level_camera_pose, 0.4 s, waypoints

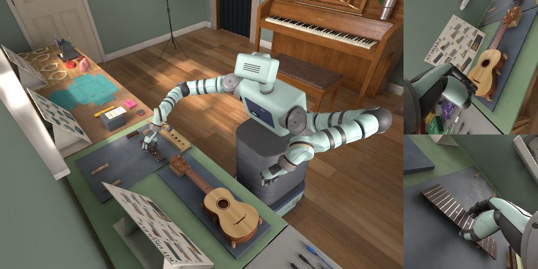R -337 976 1006, 0 100 0, -76 -1 -65, 36, tips 13 17 104, 20 65 105, 6 65 105. L 195 801 602, 0 100 0, 96 0 26, 0, tips 18 -37 68, 15 -41 105, 5 -37 62. Base. Camera 1003, -4 66 75, 100 7 0
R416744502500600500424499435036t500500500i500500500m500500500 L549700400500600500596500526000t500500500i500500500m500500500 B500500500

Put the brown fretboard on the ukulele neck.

R416740501500600500424499435021t501516497i499490499m499491498 Lt501500500
